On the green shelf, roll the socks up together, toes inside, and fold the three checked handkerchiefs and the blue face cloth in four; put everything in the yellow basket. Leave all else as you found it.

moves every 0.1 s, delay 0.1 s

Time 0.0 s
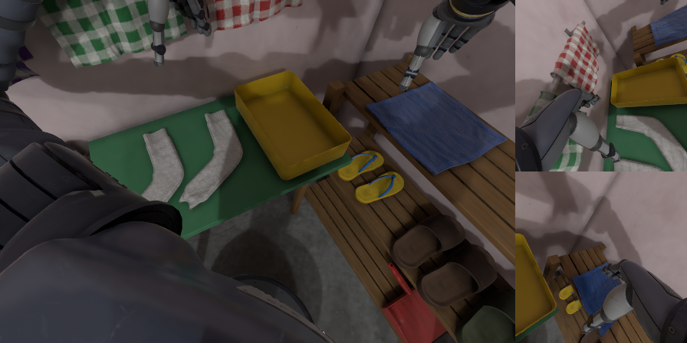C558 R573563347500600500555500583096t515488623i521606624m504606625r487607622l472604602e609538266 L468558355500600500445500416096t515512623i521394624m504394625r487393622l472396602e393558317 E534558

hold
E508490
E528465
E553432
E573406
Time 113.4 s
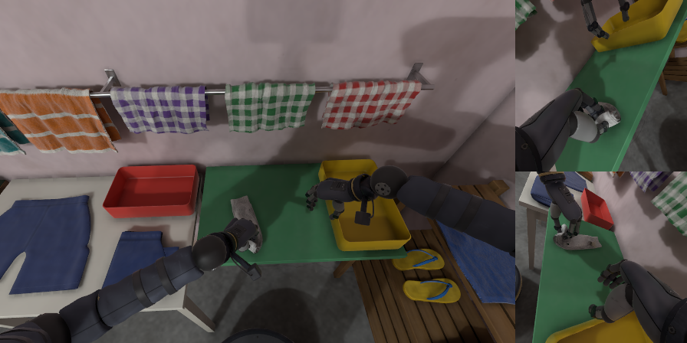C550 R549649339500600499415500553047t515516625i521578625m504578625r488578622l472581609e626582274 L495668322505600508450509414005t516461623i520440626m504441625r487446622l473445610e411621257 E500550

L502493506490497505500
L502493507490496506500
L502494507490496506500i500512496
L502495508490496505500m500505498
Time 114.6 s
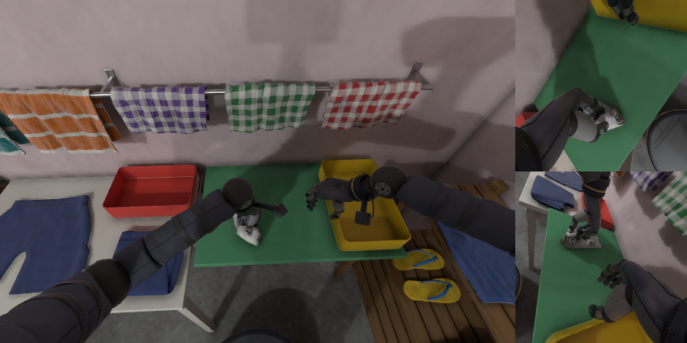C550 R549649339500600499415500553047t515516625i521578625m504578625r488578622l472581609e626582274 L497663330488592463471461412005t515461623i521441626m504441625r487446621l473445610e430618280 E500550

L500499501499500500500
hold
L500500500
hold
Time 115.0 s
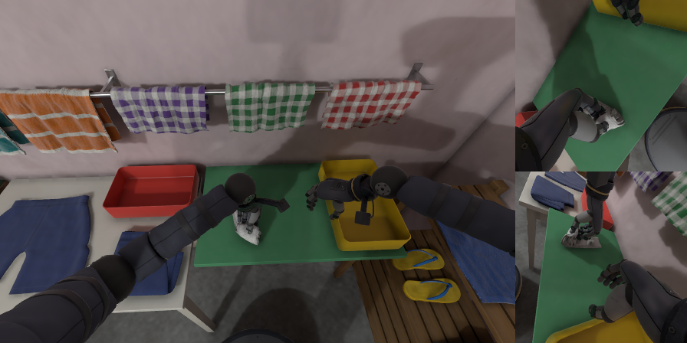C550 R549649339500600499415500553047t515516625i521578625m504578625r488578622l472581609e626582274 L497663331488591461472459413005t515461623i521441626m504441625r487446621l473445610e432617281 E500550

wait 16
L500500500500499500500
L499500502498498500500
L498500504496496501500
L498500508495493502500
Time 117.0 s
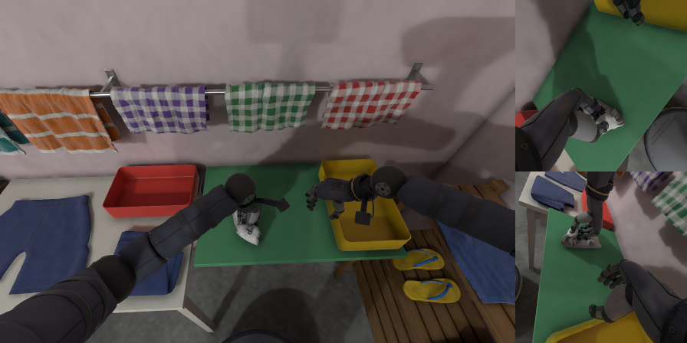C550 R549649339500600499415500553047t515516625i521578625m504578625r488578622l472581609e626582274 L497663331488591460473458413005t515461623i521441626m504441625r487446621l473445610e432617281 E500550

L498501509493491502500
L497502510492491501500
L497501510493491501500
L497502510493490502500
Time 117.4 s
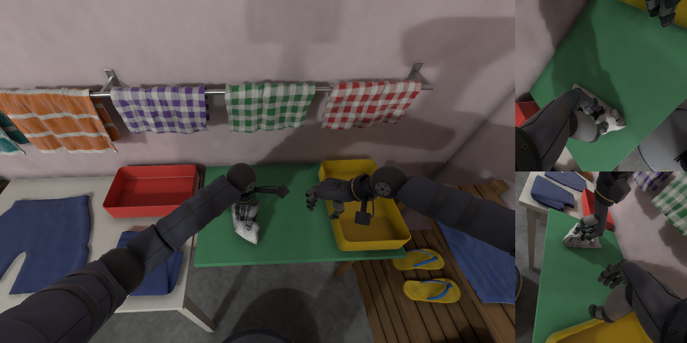C550 R549649339500600499415500553047t515516625i521578625m504578625r488578622l472581609e626582274 L496663335492586450485449415005t515461623i521441626m504441625r487446621l473445610e436615284 E500550

L497503510493490502500
L496504510493491501500
L496505509494491500500
L496506508494491500500
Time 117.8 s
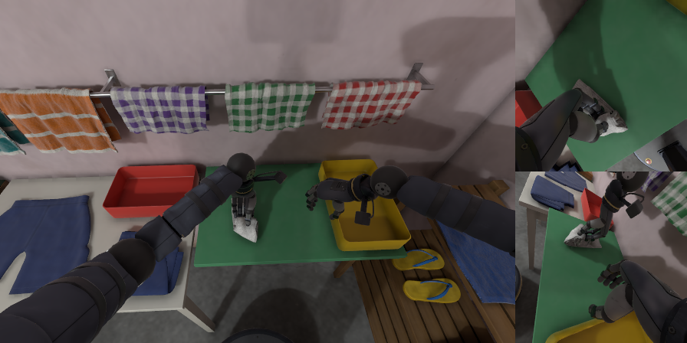C550 R549649339500600499415500553047t515516625i521578625m504578625r488578622l472581609e626582274 L495664339498580440498440420005t514461623i521441626m504441625r487446621l473445610e441613288 E500550

L496506508494491500500
L496505507496493500500
L497503505497495500500
L499502502498497500500
